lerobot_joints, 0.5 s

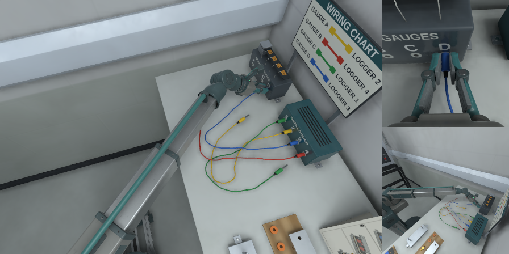R joints 49 89 213 215 134 50 59, 629 -865 53, 0 -84 -54, -100 0 -1, 13. Torso joints 600. Base. Camera 159 -438 804, 45 -10 -89, -28 -96 -4
{"j1.pos": 49.4, "j2.pos": 89.2, "j3.pos": 212.7, "j4.pos": 215.3, "j5.pos": 134.2, "j6.pos": 49.8, "j7.pos": 58.9, "grip.pos": 13, "t1.pos": 600.0, "forward.pos": 0.0, "left.pos": 0.0, "turn_left.pos": 0.0}

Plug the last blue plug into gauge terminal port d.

{"j1.pos": 49.2, "j2.pos": 89.2, "j3.pos": 212.1, "j4.pos": 214.7, "j5.pos": 134.0, "j6.pos": 50.2, "j7.pos": 59.3, "grip.pos": 41, "t1.pos": 600.0, "forward.pos": 0.0, "left.pos": 0.0, "turn_left.pos": 0.0}
